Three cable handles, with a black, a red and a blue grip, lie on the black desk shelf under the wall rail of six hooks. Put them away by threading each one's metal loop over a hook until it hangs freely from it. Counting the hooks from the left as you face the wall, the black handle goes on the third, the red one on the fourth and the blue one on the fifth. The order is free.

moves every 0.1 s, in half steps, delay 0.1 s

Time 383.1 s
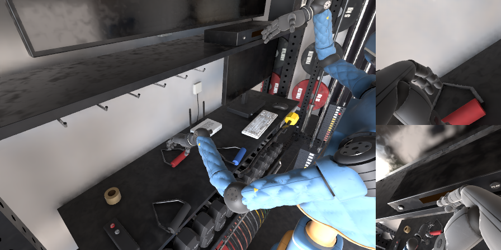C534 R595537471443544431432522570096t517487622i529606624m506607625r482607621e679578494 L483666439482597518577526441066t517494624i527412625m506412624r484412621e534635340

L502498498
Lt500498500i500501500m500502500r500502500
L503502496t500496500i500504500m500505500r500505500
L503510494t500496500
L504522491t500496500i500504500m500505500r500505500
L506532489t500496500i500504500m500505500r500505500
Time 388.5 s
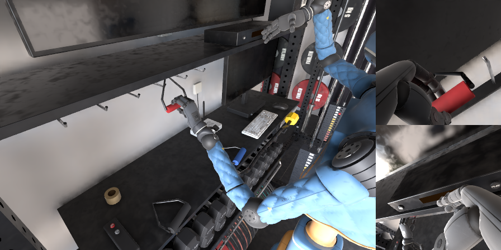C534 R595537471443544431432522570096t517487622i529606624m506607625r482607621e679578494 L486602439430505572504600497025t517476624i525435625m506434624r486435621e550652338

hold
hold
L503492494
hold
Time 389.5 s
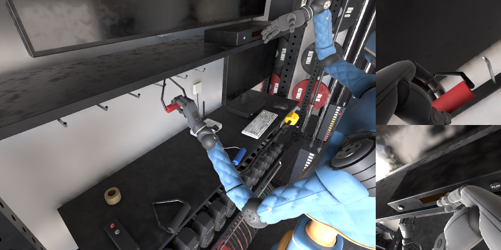C534 R595537471443544431432522570096t517487622i529606624m506607625r482607621e679578494 L485602439430505571504600497025t517476624i525435625m506434624r486435621e549652338

L471498523503498505500
L461502534505498505500
L454502539507500507500
L454506539507500507500
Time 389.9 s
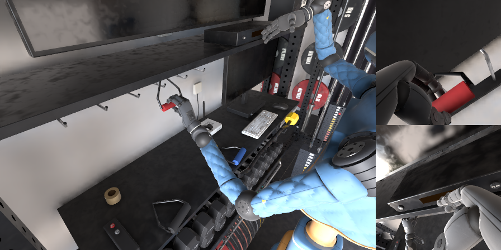C534 R595537471443544431432522570096t517487622i529606624m506607625r482607621e679578494 L479603445430501571501600500025t517476624i525435625m506434624r486435621e543645342

L462516532507500507500
L476526520505500507500
L491530506505500507500
L502530498505500505500
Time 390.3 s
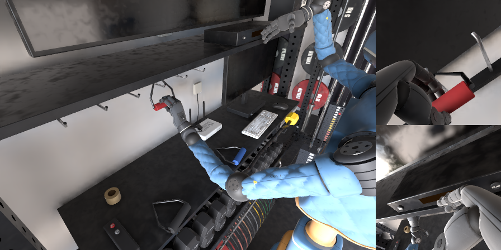C534 R595537471443544431432522570096t517487622i529606624m506607625r482607621e679578494 L470607453430493571495600504025t517476624i525435625m506434624r486435621e538634351

L505526495504500503500
L505518495504500503500
L505510497
L503504496
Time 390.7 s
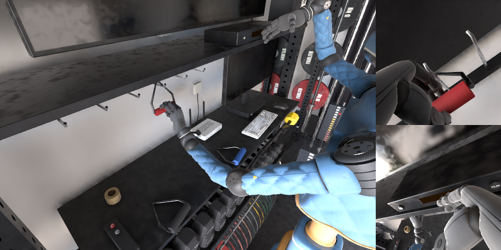C534 R595537471443544431432522570096t517487622i529606624m506607625r482607621e679578494 L470614453430489571492599508025t517476624i525435625m506434624r486435621e539634354

hold
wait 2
L503496494t503473491i499516494m500506498
Lt501489498i500506498m500502499r500502500
Lt500501500i500499500m500499500r500499500
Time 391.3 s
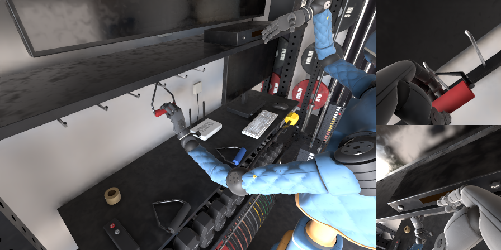C534 R595537471443544431432522570096t517487622i529606624m506607625r482607621e679578494 L470615453430488571491599508025t517476624i525434625m506434624r486434621e539634355

Lt500501500i500499500
Lt500501500i500498500m500498500r500498500
Lt500501500i500498500m500497500r500497500
Lt500503500i501494500m500495500r499494500
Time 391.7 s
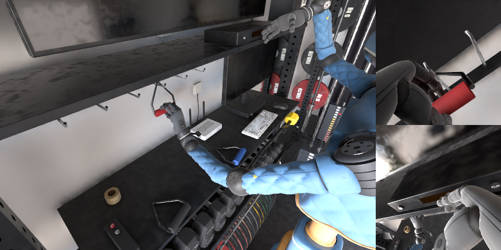C534 R595537471443544431432522570096t517487622i529606624m506607625r482607621e679578494 L470615453430488570491599508030t517479624i525433625m506433624r486433621e539634355

Lt500508499i501489500m500490500r499489500
Lt500512499i501486499m500486500r499489500
Li501488500m500488500r499488500
Li501493500r499492500
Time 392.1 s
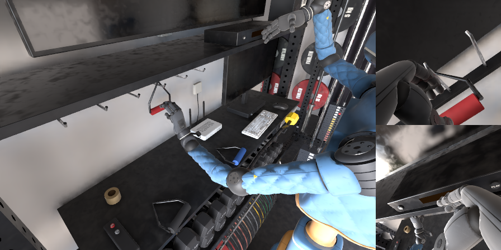C534 R595537471443544431432522570096t517487622i529606624m506607625r482607621e679578494 L470615453430488570491599508048t517486623i526422625m506422625r485423621e539634355

Lt500502500
hold
hold
hold
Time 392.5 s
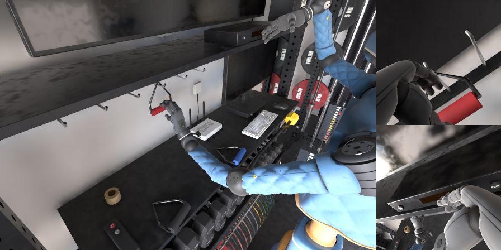C534 R595537471443544431432522570096t517487622i529606624m506607625r482607621e679578494 L470615453430488570491599508060t517492623i527415625m506415625r484415621e539634355

hold
L508498491502502500500t500502501i500497500m500497500r500497500
L515500482504504501500
L528500467508504499500t500502500m500497500
L541500453511502496500
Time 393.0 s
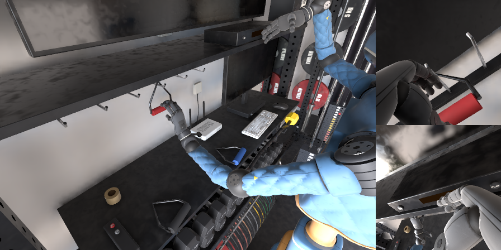C534 R595537471443544431432522570096t517487622i529606624m506607625r482607621e679578494 L471615452431487571491599509064t517494624i527413625m506413625r484413621e539635353

L547504441513496486500e530560445
L547508431514488478500
L533516429509484475500
L515522430501482474500
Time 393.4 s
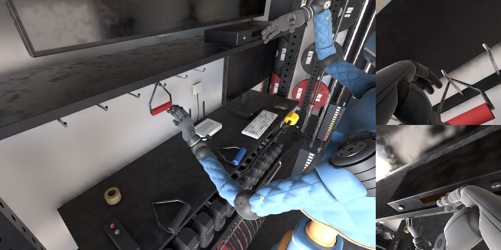C534 R595537471443544431432522570096t517487622i529606624m506607625r482607621e679578494 L481617439427488568501598518066t517494623i527413625m506412625r484413621e545648340

L507526430495482473500
L504528432493482470500
L504526432491484472500
L506524432487486471500
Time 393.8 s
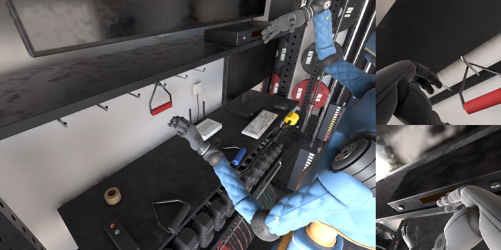C534 R595537471443544431432522570096t517487622i529606624m506607625r482607621e679578494 L482624424418507557520596517066t517495623i527413625m506412625r484412621e558659330

L504524432485486471500
L502526431483488472500
L502526431480490474500
L502526431480492474500
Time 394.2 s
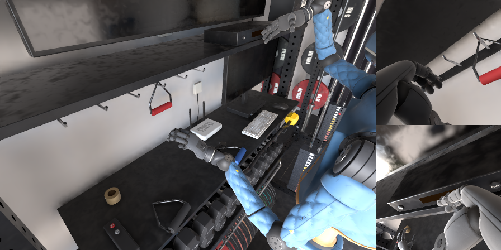C534 R595537471443544431432522570096t517487622i529606624m506607625r482607621e679578494 L483631409418532547540591509066t517495623i527413625m506412625r484412621e567664322

L502528431478494474500e483486436
L502528431476496473500
L502528431474498475500
L502528431474500475500
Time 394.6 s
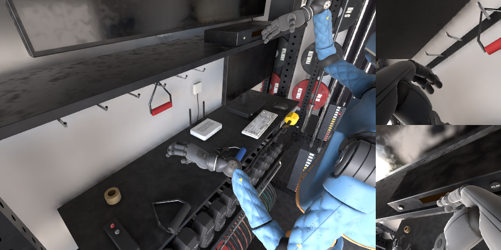C534 R595537471443544431432522570096t517487622i529606624m506607625r482607621e679578494 L484638393424555536558582497066t517495623i527413625m506412625r484412621e565661308

L503528429476500475500
L503530429476502475500
L501530427474504475500e477448425
L501532425474506475500e477440423
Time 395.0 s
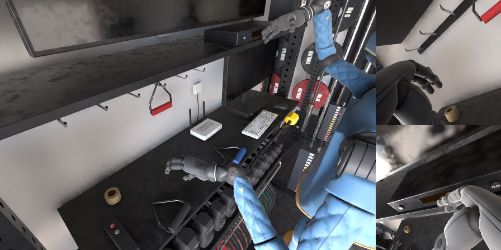C534 R595537471443544431432522570096t517487622i529606624m506607625r482607621e679578494 L484646377437574524572567481066t517495623i527413625m506412625r484412621e561654292

L501536427476508475500e485438426
L502538433478510476500e487438435
L501540449480512476500e485440450
L500546467482514476500
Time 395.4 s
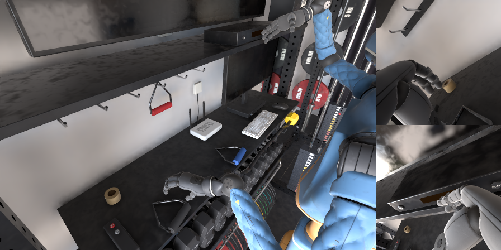C534 R595537471443544431432522570096t517487622i529606624m506607625r482607621e679578494 L485655361453588512581548466066t517495623i527413625m506412625r484412621e558640275

L499542484488516477500
L499536492491514482500
L501524496494510489500
L502514498497506493500
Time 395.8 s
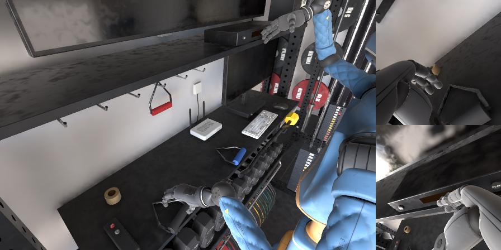C534 R594537471443544431432522570096t517487622i529606624m506607625r482607621e679578494 L485665356470595507583530452066t517495623i527413625m506412625r484412621e554631270

L502504498499502496500
hold
hold
hold
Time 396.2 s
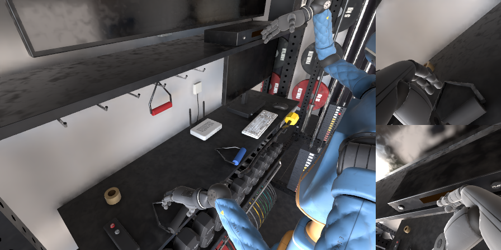C534 R595537471443544431432522570096t517487622i529606624m506607625r482607621e679578494 L485667356473596506582526449066t517495623i527413625m506412625r484412621e552629270

hold
L504498499
L504498501
L504498503
hold
L502498498
hold
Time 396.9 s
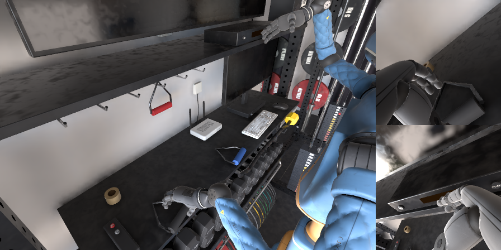C534 R595537471443544431432522570096t517487622i529606624m506607625r482607621e679578494 L485667357473596506582526449066t517495623i527413625m506412625r484412621e552629271

Lt500496500i500502500m500503500r500502500
L505504497t500494500i500504500m500505500r500504500
L505510495t500494500m500505500r500504500
L506522491500502500500t500495500i500504500m500505500r500505500
L504530489t500495500i500504500m500505500r500505500
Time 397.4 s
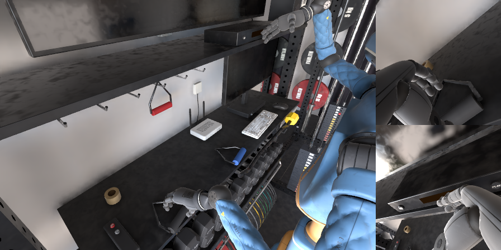C534 R595537471443544431432522570096t517487622i529606624m506607625r482607621e679578494 L485669356473596506582526449056t517489623i527416625m506417625r484416621e553630270

L502534490i500504500m500505500r500505500
L501532496t500496500i500505500m500505500r500505500
L498526500t500497500i500505500m500505500r500505500
L498520500t500496500i500505500m500505500r500505500
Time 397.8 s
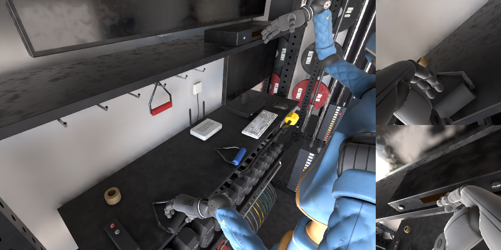C534 R595537471443544431432522570096t517487622i529606624m506607625r482607621e679578494 L485677355474596506582526449046t517484623i526421625m506423625r485422621e556633270

L498510500i499506500m500505500r501506500
L500506498t500496500i499506500m500505500r501506500
Lt500496500i499506500m500505500r501506500
Lt500496500i499506500m500505500r501506500
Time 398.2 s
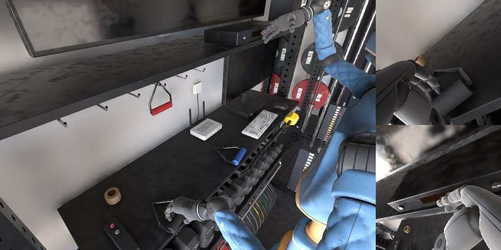C534 R595537471443544431432522570096t517487622i529606624m506607625r482607621e679578494 L484680355474596506582526449035t517480623i526428625m506429625r485429621e557635271

Lt500496500i499506500m500505500r501506500
Lt500496500i499507500m500501500r500501499
Lt500495499i500504499m500501499r500502499
Lt501482496i499510497m500504498r500504499
Lt503470491i499516494m500509497r500504499
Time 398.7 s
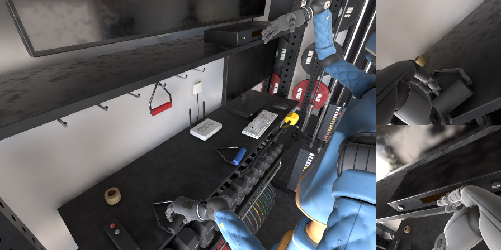C534 R595537471443544431432522570096t517487622i529606624m506607625r482607621e679578494 L484680355474596506582526449027t517477623i525434625m506433624r486434621e557635271

Lt503468489i499519493m500509497r500505499
Lt504467488i498520493m500511497
Lt504467488
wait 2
L502488498502502502500
L502476498505502505500
L502452500510504510500
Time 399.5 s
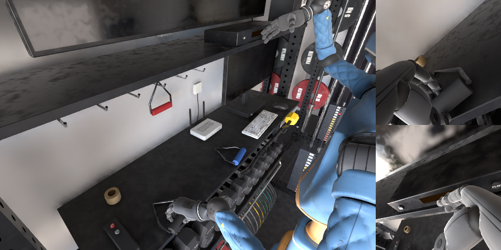C534 R594537471443544431432522570096t517487622i529606624m506607625r482607621e679578494 L484679355473596507581527448025t517476623i525434625m506434625r486434621e557635271

L503430505514506515500
L503418515516510521500e507486485
L499416526520514524500
L498422534522516524500
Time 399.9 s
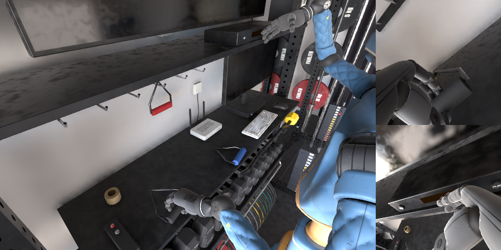C534 R595537471443544431432522570096t517487622i529606624m506607625r482607621e679578494 L484665358462590520573543447025t517476623i525434625m506434625r486434621e559632267

L495430540522514526500
L494432544522514526500
L496432544524514527500
L496434544523512529500
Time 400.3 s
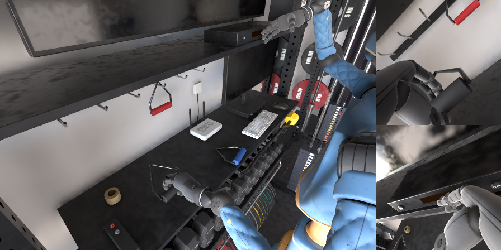C534 R594537471443544431432522570096t517487622i529606624m506607625r482607621e679578494 L481649368449577539557564449025t517476623i525434625m506434625r486434621e560635269

L496434544521510528500
L494434544521508528500
L494434546523508529500
L495436548523506529500
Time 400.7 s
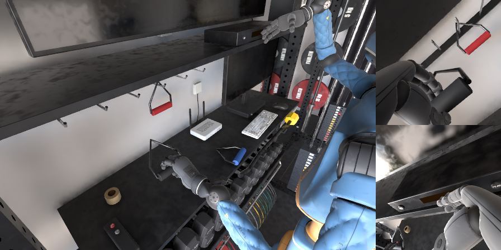C534 R595537471443544431432522570096t517487622i529606624m506607625r482607621e679578494 L479635378438556554538582457025t517476623i525435625m506434625r486434621e560644278

L493436548523504529500
L493436550526502527500
L493434552526500527500
L492436555526498527500
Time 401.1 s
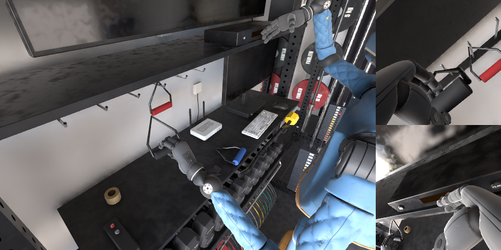C534 R594537471443544431432522570096t517487622i529606624m506607625r482607621e679578494 L476621390430531564518595473025t517476623i525435625m506434625r486434621e560654294

L485438558526496523500
L471444562523494518500
L461452560520492514500
L462464552515492509500
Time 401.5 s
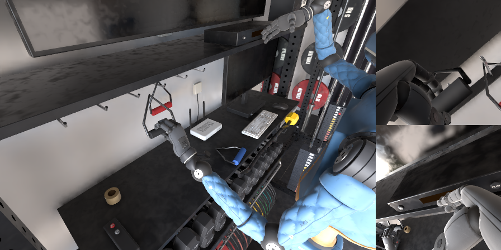C534 R595537471443544431432522570096t517487622i529606624m506607625r482607621e679578494 L470608404424508565502600491025t517476623i525435625m506434625r486434621e559660321

L466474541509492504500
L477482524506494501500
L488488512
L496494501
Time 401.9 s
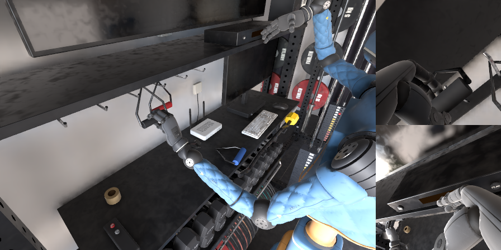C534 R595537471443544431432522570096t517487622i529606624m506607625r482607621e679578494 L463603413421501561500600498025t517476623i525435625m506434625r486434621e557657339

hold
hold
L500496498
hold
L502494498502500500500
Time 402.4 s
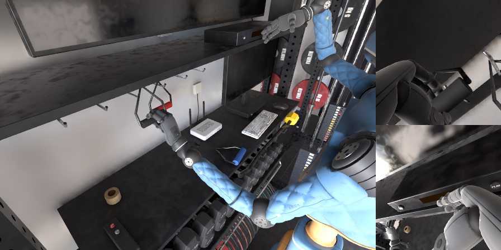C534 R595537471443544431432522570096t517487622i529606624m506607625r482607621e679578494 L462603413421501561500600498025t517476623i525435625m506434625r486434621e556656341

L498496502
L490496508502500502500
L476498518503500505500
L466498528505500505500
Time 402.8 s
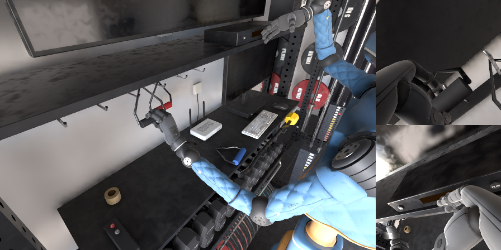C534 R595537471443544431432522570096t517487622i529606624m506607625r482607621e679578494 L461603414421500561499600499025t517476623i525435625m506434625r486434621e556655342

L461500536505500505500
L459502535505498505500
L466512528507498507500
L478524520507500507500
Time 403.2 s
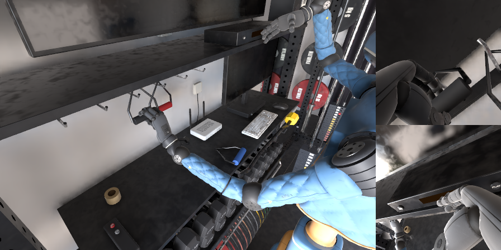C534 R594537471443544431432522570096t517487622i529606624m506607625r482607621e679578494 L452604422421495561495600503025t517476623i525435625m506434625r486434621e550647352

L490532508505500505500
L500530500505500505500
L505526495503500505500
L505520495504500503500
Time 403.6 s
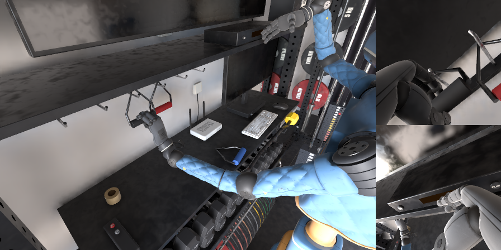C534 R595537471443544431432522570096t517487622i529606624m506607625r482607621e679578494 L448611425421488560490599507025t517476623i525435625m506434625r486434621e548642357

L503512496
L502504498
L503500496500500502500
hold
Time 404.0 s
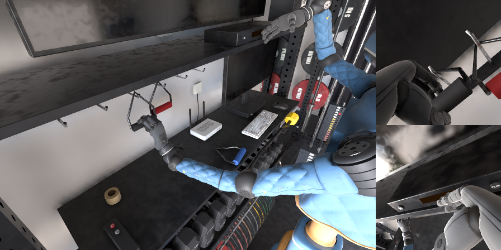C534 R595537471443544431432522570096t517487622i529606624m506607625r482607621e679578494 L449615425421486560489599509025t517476623i525435625m506434625r486434621e547641358

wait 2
L503494496
hold
L503492494
hold
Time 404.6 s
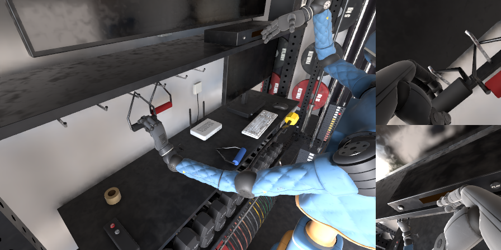C534 R595537471443544431432522570096t517487622i529606624m506607625r482607621e679578494 L449615425422485560488599509025t517476623i525435625m506434625r486434621e547641358

L503494494
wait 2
L503496496t503474492i499515495m500508497r500503499
Lt501491498i500505499m500503499r500501500
L503496496t500501500i500499500m500499500r500499500
Lt500501500i500498500r500498500
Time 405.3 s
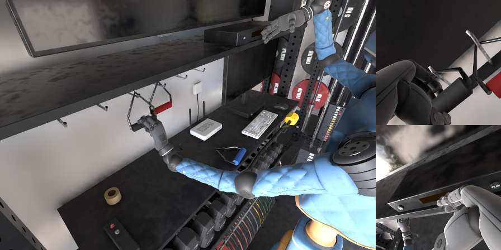C534 R595537471443544431432522570096t517487622i529606624m506607625r482607621e679578494 L449615424422485560488599509026t517477623i525435625m506434625r486434621e547641357

Lt501500500i500497500m500497500r500497500
Lt500500499i500497500m500497500r500497500
Lt500503500i501493500m500494500r499494500
Lt500508500i501489500m500490500r499489500
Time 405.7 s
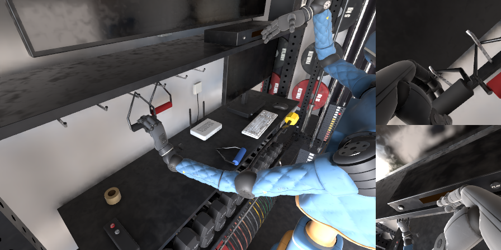C534 R595537471443544431432522570096t517487622i529606624m506607625r482607621e679578494 L448615424422485560488599509032t517481624i525432625m506432625r486432621e547641357

Lt500514500i501485500m500485500r499485500
Li501488500m500488500
Lt500505500
Lt500499500
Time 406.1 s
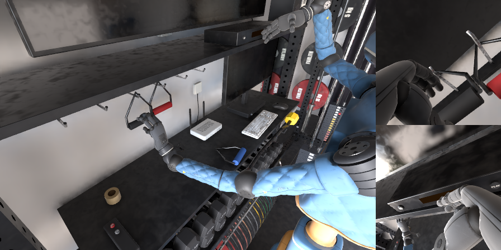C534 R595537471443544431432522570096t517487622i529606624m506607625r482607621e679578494 L449614424422485560488599509059t517493624i527417625m506418625r484417621e547641358

hold
hold
hold
hold
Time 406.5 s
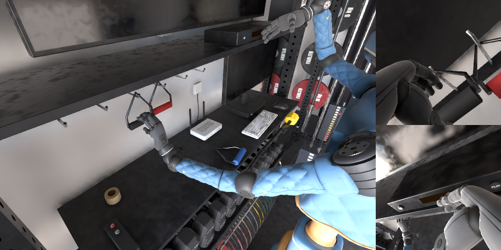C534 R595537471443544431432522570096t517487622i529606624m506607625r482607621e679578494 L449615424422485560488599509060t517492624i527415625m506415625r484415621e547641358

L505498495m500499500r500499500
L510498492t500503500i500497500m500497500r500496500
L517498485m500497500
L534500470499502496500
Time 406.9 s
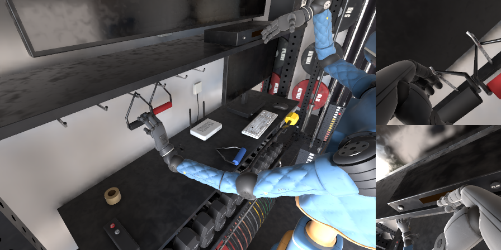C534 R595537471443544431432522570096t517487622i529606624m506607625r482607621e679578494 L450615424422485560488599509063t517493624i527413625m506414625r484413621e548642357

L550500458496502489500
L564500461491504482500
L570502470488504477500
L579512488486504475500
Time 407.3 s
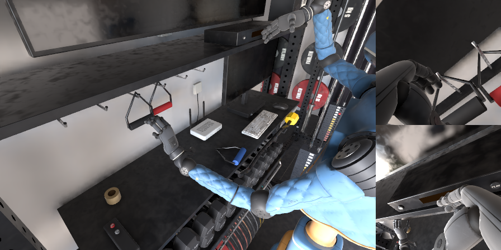C534 R595537471443544431432522570096t517487622i529606624m506607625r482607621e679578494 L461616416422498563500600503066t517494624i527412625m506412625r484412621e559655348

L588522508485506471500
L594528521483506471500
L595530523483504471500
L595532523483504471500e550520485
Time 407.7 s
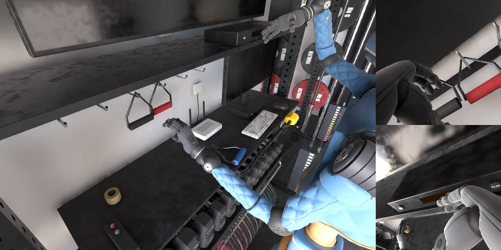C534 R595537471443544431432522570096t517487622i529606624m506607625r482607621e679578494 L481623419427523564522597490066t517495624i527412625m506412625r484412621e572664338

L595532523481504470500
L593532523481504470500
L593532523481506470500e528506493
L593534525481506470500e507502483
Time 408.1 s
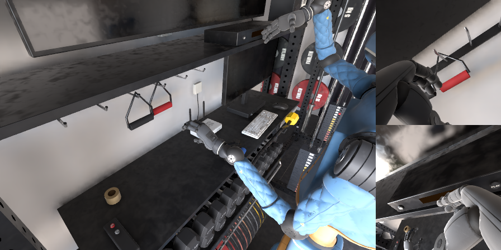C534 R595537471443544431432522570096t517487622i529606624m506607625r482607621e679578494 L502631425437548561543587476066t517495624i527412625m506412625r484412621e584668336

L593534523483504471500e493500484
L593534523483504471500e483498493
L591534523481504472500e475496502
L591532525481504472500e472492511
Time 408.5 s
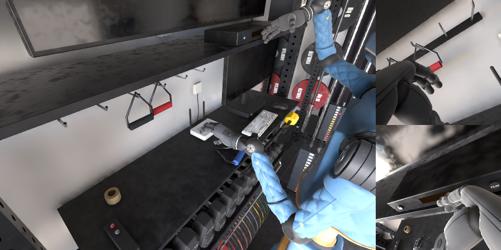C534 R595537471443544431432522570096t517487622i529606624m506607625r482607621e679578494 L524640430452568555560571464066t517495624i527412625m506412625r484412621e584668333

L593534525483504472500e468490521
L593534525481504472500e468488529
L593534525481504472500e469484537
L587540524481504472500e469482539
